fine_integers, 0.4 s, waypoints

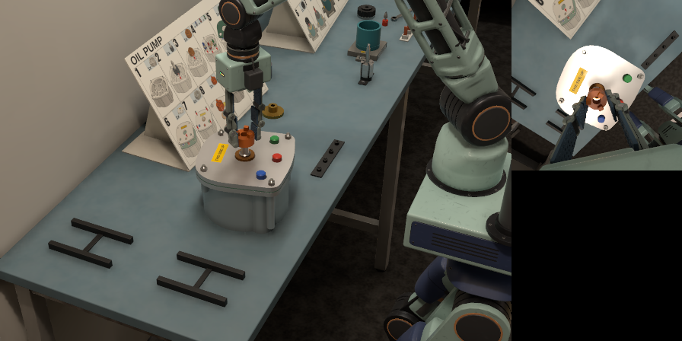R 482 37 193, 0 0 -100, -57 -82 0, 41. Base. Camera -125 1283 1101, 34 -73 -59, -91 -42 -1
48172,3664,19263,-29966,9356,-19,4064,0,0,0

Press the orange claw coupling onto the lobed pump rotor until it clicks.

48238,3486,18836,-30028,9378,-108,3217,2,-22,0
